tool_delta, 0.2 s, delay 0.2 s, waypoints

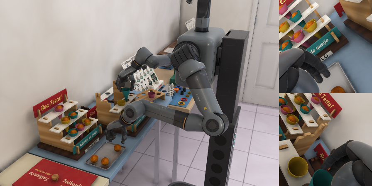R -83 630 1432, -1 100 -1, -100 -1 -5, 43, tips 17 17 124, 26 76 125, 6 76 125, -13 41 61. L -116 768 1125, 0 100 1, 91 0 -41, 46, tips 16 -15 124, 26 -78 125, 6 -78 125, -13 -40 67. Base. Camera 837, 0 42 91, 100 1 0

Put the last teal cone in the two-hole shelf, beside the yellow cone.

R499500542501500500486t500503500i500498500m500499500r500500500 L500500500500500500501t500500500i500499500m500499500r500500500 B500500500
